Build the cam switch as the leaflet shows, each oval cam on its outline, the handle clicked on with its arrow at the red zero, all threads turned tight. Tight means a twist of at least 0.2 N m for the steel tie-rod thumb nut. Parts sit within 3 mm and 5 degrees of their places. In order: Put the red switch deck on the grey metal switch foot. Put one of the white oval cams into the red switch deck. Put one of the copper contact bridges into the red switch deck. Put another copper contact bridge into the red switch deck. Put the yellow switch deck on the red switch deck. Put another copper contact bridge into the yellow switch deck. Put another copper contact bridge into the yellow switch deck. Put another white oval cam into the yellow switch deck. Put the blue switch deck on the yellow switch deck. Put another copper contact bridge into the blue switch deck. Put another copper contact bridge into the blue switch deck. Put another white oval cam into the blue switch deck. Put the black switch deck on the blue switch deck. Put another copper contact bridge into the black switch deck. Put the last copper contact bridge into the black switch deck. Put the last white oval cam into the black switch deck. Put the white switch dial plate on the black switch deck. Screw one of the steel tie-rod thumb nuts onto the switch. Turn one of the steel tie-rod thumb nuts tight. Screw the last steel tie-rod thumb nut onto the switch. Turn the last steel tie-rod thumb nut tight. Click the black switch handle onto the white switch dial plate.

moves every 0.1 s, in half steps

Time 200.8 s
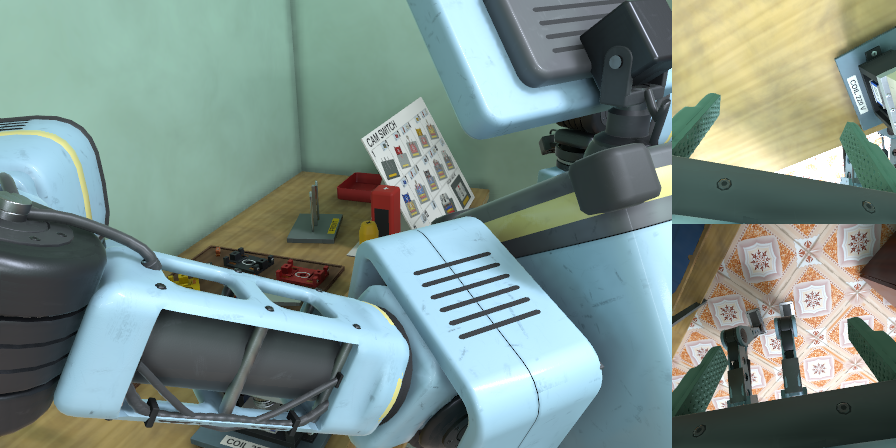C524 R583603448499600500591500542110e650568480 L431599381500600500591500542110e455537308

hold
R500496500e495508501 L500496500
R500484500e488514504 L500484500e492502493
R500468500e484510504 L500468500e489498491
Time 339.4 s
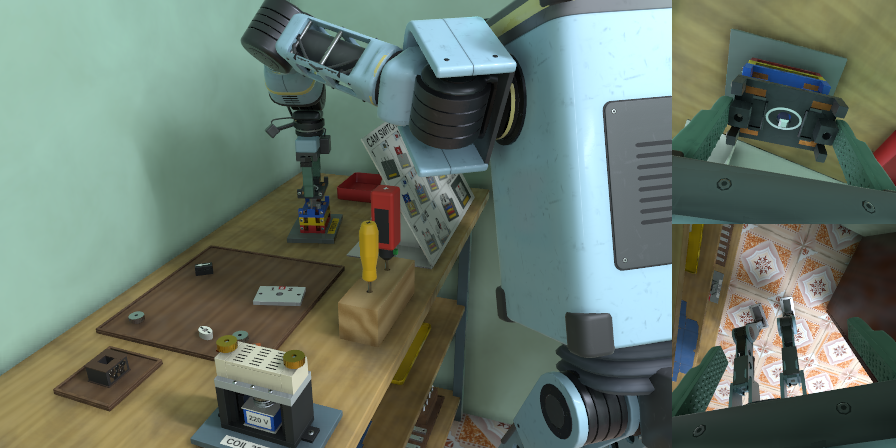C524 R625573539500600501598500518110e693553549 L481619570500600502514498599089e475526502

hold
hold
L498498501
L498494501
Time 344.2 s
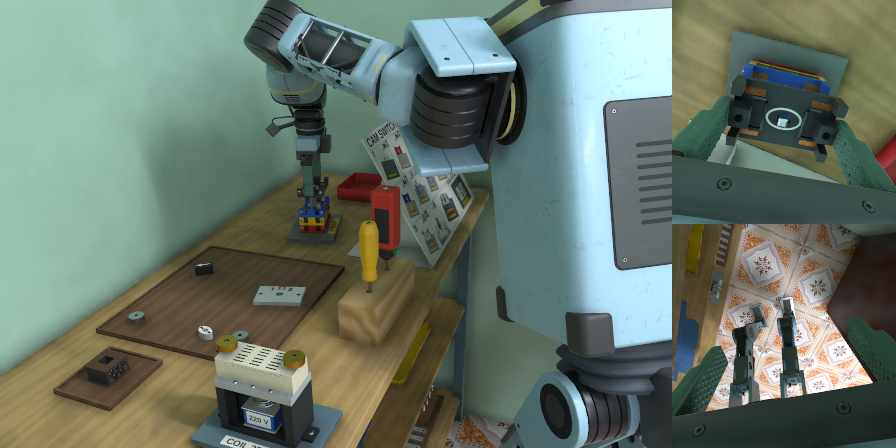C524 R625573539500600501598500518110e693552549 L481619570499600500514500599089e476526504

L496508501
hold
L497508502
L498508504
L499508503
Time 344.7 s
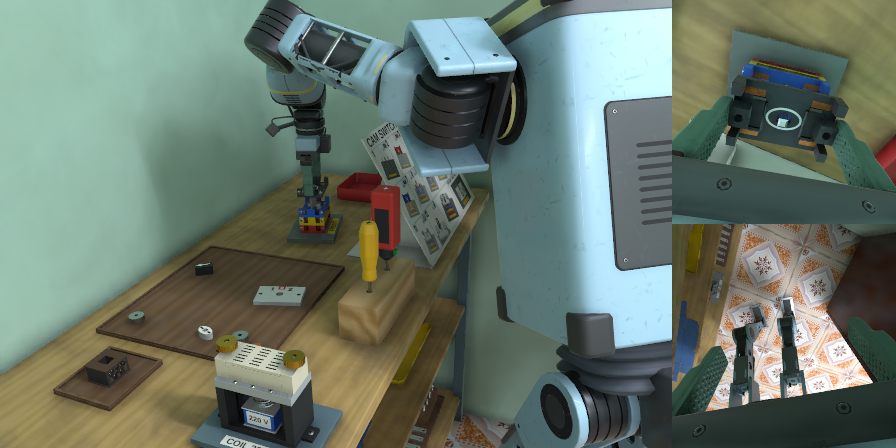C524 R625573539500600501598500518110e692552549 L481619570499600500514500599089e476527504

L499506503
L501506504
L502508503
L503506501
hold
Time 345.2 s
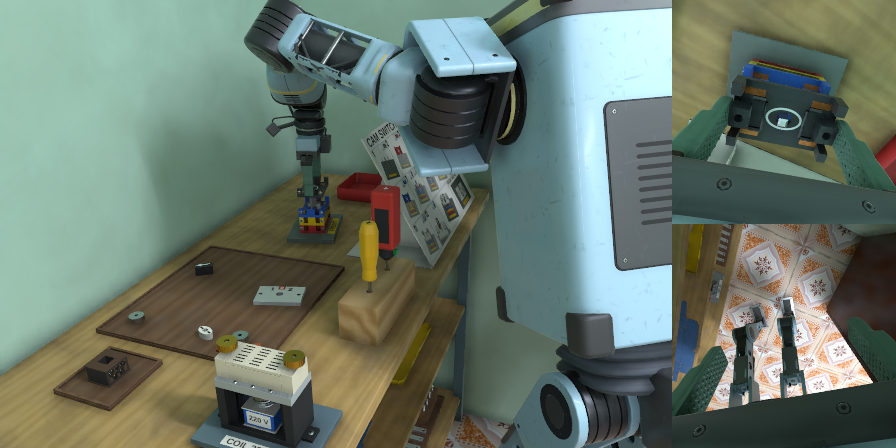C524 R625573539500600501598500518110e692552549 L481619570498600500514500599089e476526504

hold
L504508499
L502506496
L501506497
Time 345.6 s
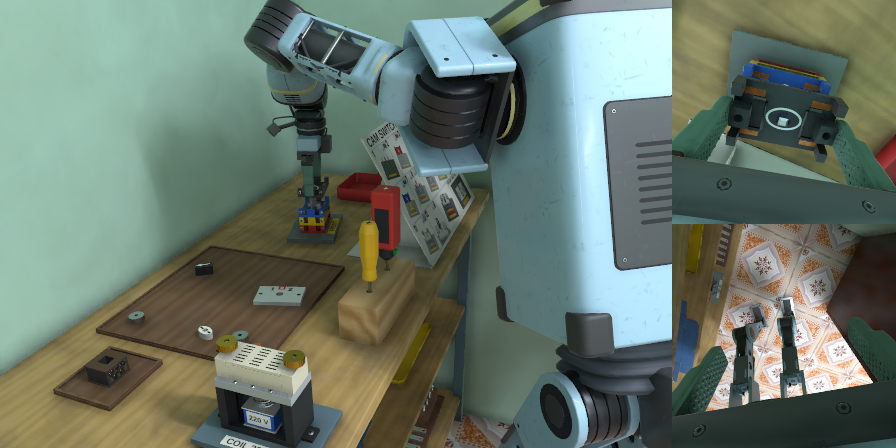C524 R625573539500600501598500518110e692552549 L482619570498600500514500599089e476526504

hold
L500502500
L500504500
L500506500
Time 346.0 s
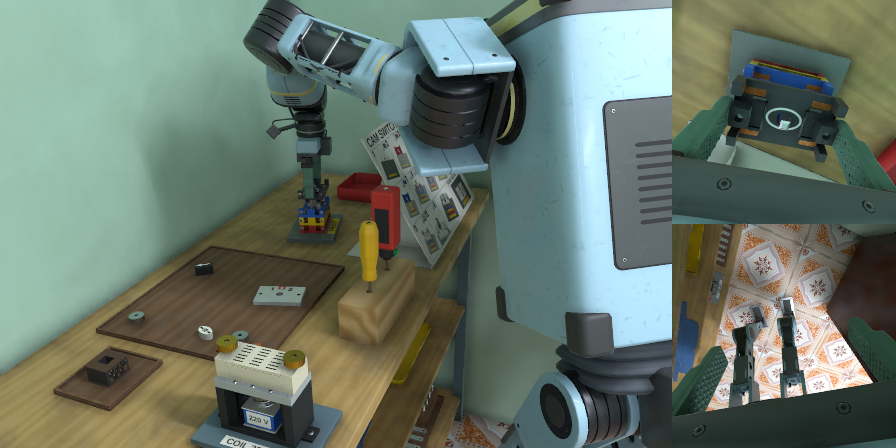C524 R625573539500600501598500518110e692552549 L482620570499600500514500599089e476527504

L500508500
L500508500
L500508500501498502500
L500508500
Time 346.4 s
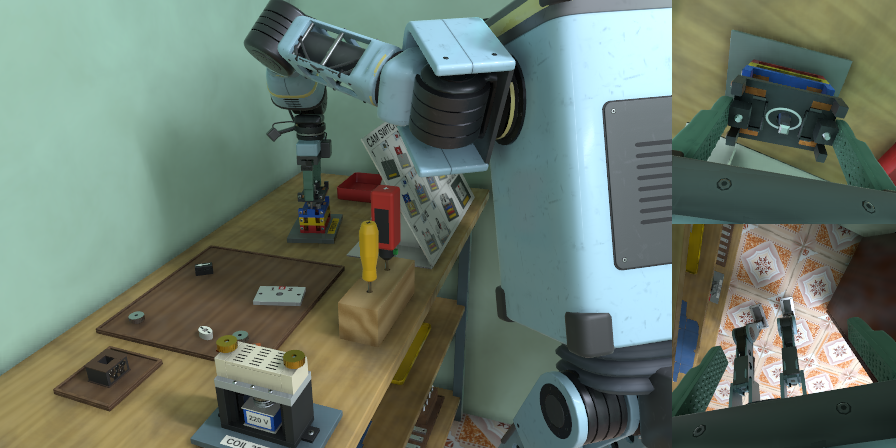C524 R625573539500600501598500518110e692552549 L481622570498600500513500599089e476527504

L500508500
L500508500
L500508500
L500508500498500501500
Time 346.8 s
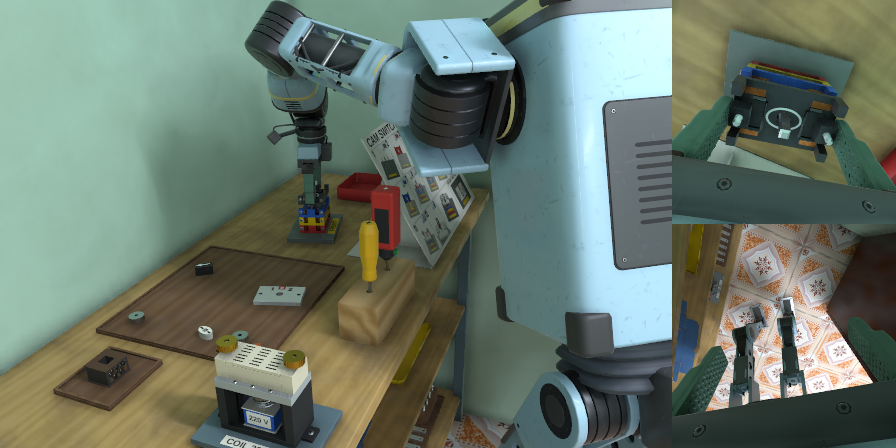C524 R625573539500600501598500518110e692552549 L481623570498600500513500599089e476528505

L500508500
L500508500500498500500
L500508500
L499508498
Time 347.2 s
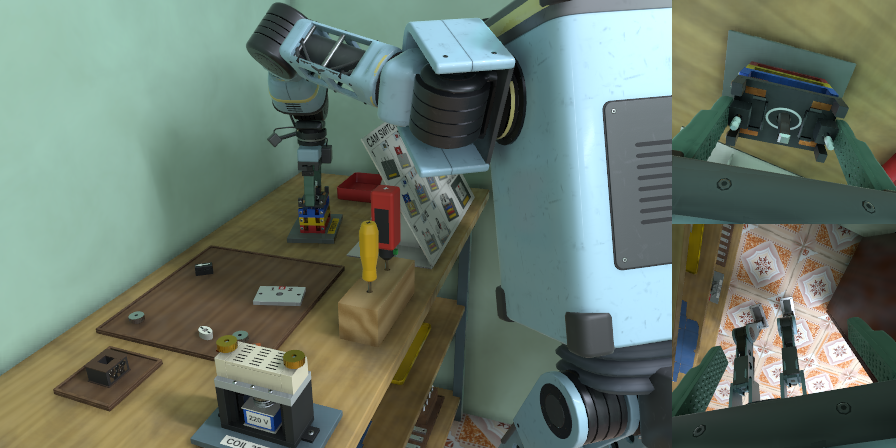C524 R625573539500600501598500518110e692552549 L481625570498600500513500599089e476529505

L499508498
L500506500499500503500
hold
L500506500
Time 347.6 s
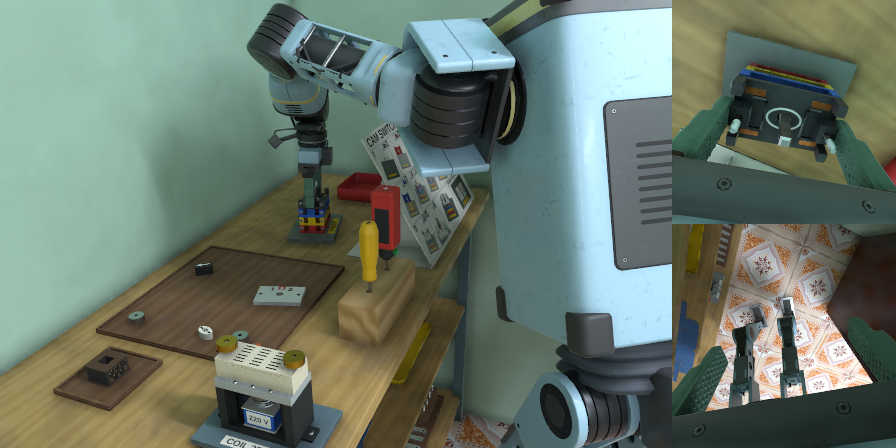C524 R625573539500600501598500518110e692552549 L481626570497600500513500599089e477529506

L500506500500500500500
L499508498
hold
L500508500500500500500
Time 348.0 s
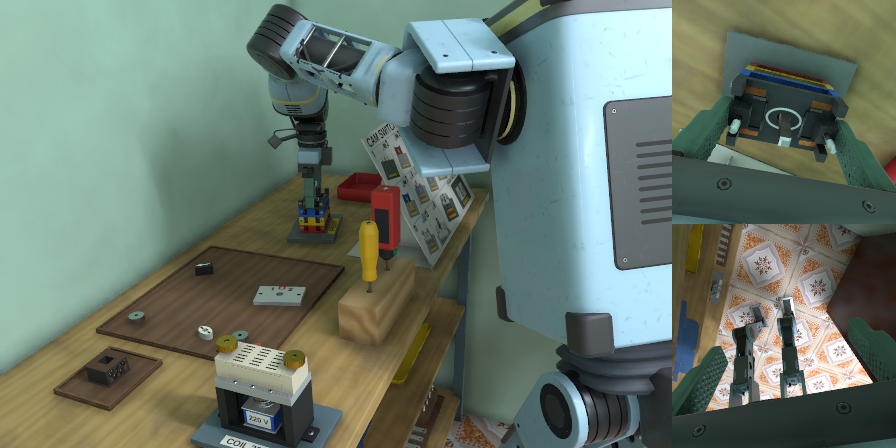C524 R625573539500600501598500518110e693552549 L481626570498600500513500599089e477529505

hold
L499506498497500499500
L498500501500500500500
hold
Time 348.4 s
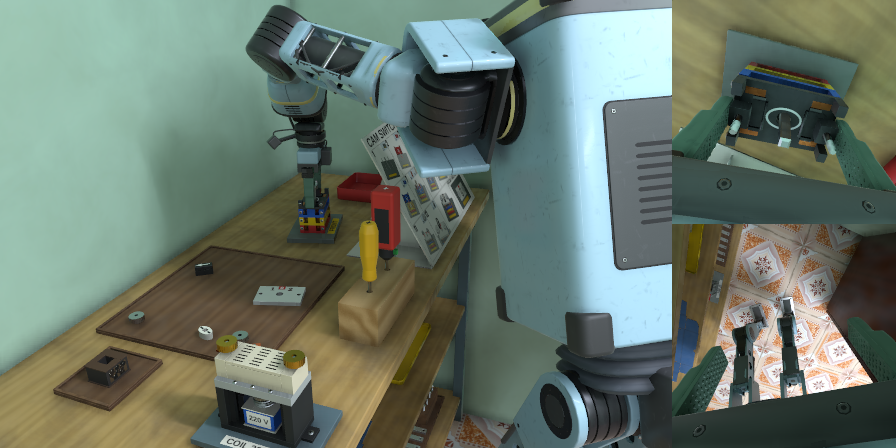C524 R625573539500600501598500518110e692552549 L481626570499600500513500599089e476530505

hold
L500500500
hold
L500500500500500500510
L500500500500500500509
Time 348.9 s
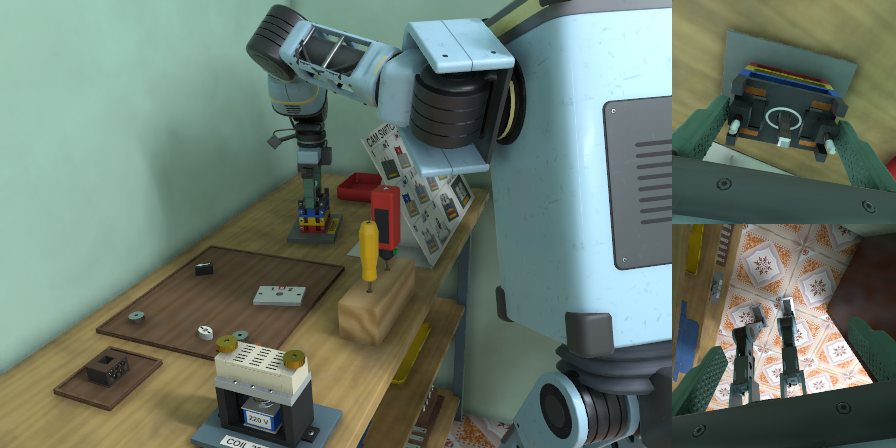C524 R625573539500600501598500518110e692552549 L481626570498600500513500599099e476530505

hold
hold
L500492500
L500478500
L500460500
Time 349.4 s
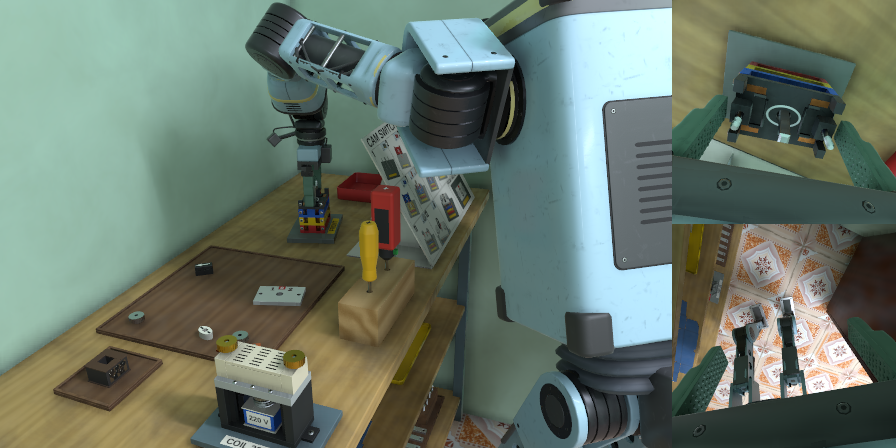C524 R625573539500600501598500518110e692552549 L481624570498600500513500599098e476528505

L500444500
L497438492500504500497
L492444478500510500500
L479466452498522501500
